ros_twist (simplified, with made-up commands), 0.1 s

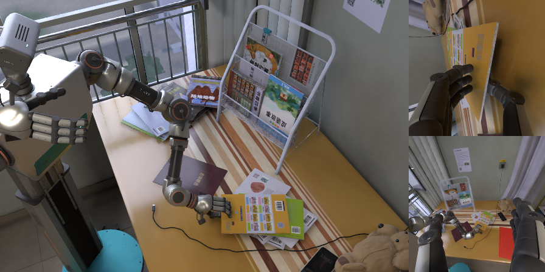R 419 -145 856, 50 81 -33, 85 -53 -3, 126, tips 0 -75 145, 23 74 147, 0 74 147, -23 74 147. L 622 239 36, 76 37 -54, -48 -23 -84, 17, tips 0 18 145, 23 -15 147, 0 -16 146, -23 -14 147. Base. Camera 1005 -575 1444, -34 60 -72, 89 45 -4

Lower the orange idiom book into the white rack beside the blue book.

right_twist: {linear: {x: 0.000, y: 0.000, z: 0.000}, angular: {x: 0.00, y: 0.00, z: 0.00}}
right_gripper: {position: 0.126}
right_thumb: {thumb_x: 0.000, thumb_y: 0.000, thumb_z: 0.000}
right_index: {index_x: 0.000, index_y: 0.000, index_z: 0.000}
right_middle: {middle_x: 0.000, middle_y: 0.000, middle_z: 0.000}
right_ring: {ring_x: 0.000, ring_y: 0.000, ring_z: 0.000}
left_twist: {linear: {x: -0.005, y: -0.003, z: 0.016}, angular: {x: 0.04, y: -0.12, z: 0.00}}
left_gripper: {position: 0.016}
left_thumb: {thumb_x: 0.000, thumb_y: 0.000, thumb_z: 0.000}
left_index: {index_x: 0.000, index_y: 0.013, index_z: 0.000}
left_middle: {middle_x: 0.000, middle_y: 0.015, middle_z: 0.000}
left_ring: {ring_x: 0.000, ring_y: 0.016, ring_z: -0.005}
cmd_vel: {linear: {x: 0.000, y: 0.000}, angular: {z: 0.00}}
